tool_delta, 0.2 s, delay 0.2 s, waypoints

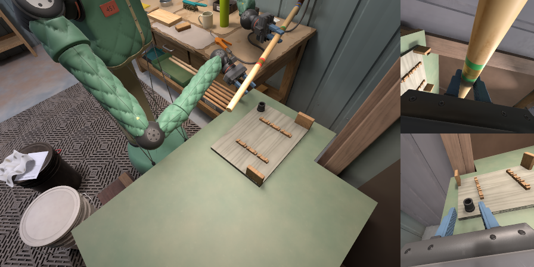R 174 640 733, 65 39 -65, -71 0 -70, 48. L 299 458 839, 49 0 -87, 0 -100 0, 25. Camera 752, -7 80 60, 100 9 0

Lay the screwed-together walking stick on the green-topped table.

R493498552499500500500 L499501500501500502475
